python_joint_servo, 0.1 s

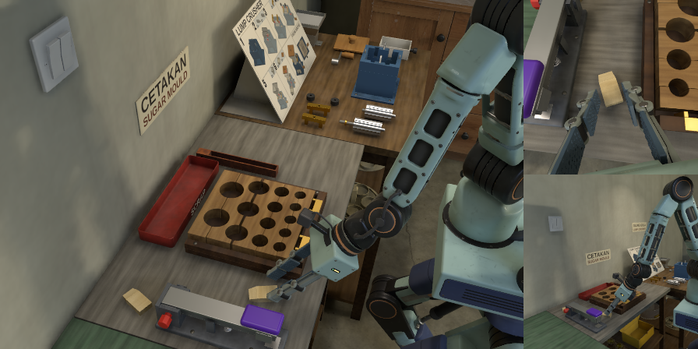R joints -50 16 -2 143 -116 25 141, 393 244 46, 61 11 -79, 30 -95 10, 38. Torso joints 272. Base. Camera 250 875 881, 21 -73 -65, -95 -30 3
arm.servo_j([-0.878, 0.286, -0.040, 2.500, -2.019, 0.429, 2.452])
arm.gripper.move(0.038)
torso.move(0.272)
base.move(0.000, 0.000, 0.000)

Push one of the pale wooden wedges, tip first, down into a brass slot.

arm.servo_j([-0.884, 0.331, -0.049, 2.505, -2.118, 0.448, 2.561])
